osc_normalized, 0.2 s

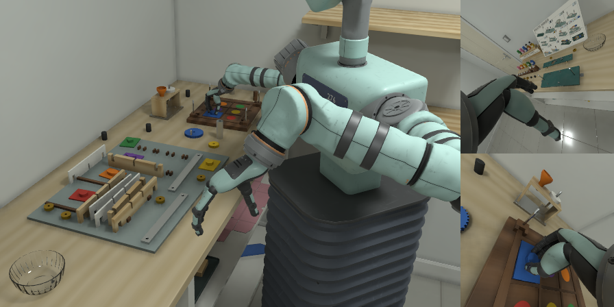R 49 -773 36, 3 1 -100, 42 -91 1, 19, tips 13 23 104, 17 55 105, 3 54 105. L 483 315 361, 0 0 -100, -100 0 0, 81, tips 13 10 103, 18 -89 104, 3 -90 105. Base. Camera 753 897 828, -37 -80 -48, -91 42 2

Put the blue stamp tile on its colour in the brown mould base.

[0.000, 0.000, 0.000, 0.000, 0.000, 0.000, 0.40, -0.007, -0.090, 0.020, 0.001, 0.058, 0.014, -0.003, 0.039, 0.009, 0.000, 0.000, 0.000, 0.000, 0.000, 0.000, -1.00, 0.000, 0.000, 0.000, 0.000, 0.000, 0.000, 0.000, 0.000, 0.000, 0.000, 0.000, 0.000]
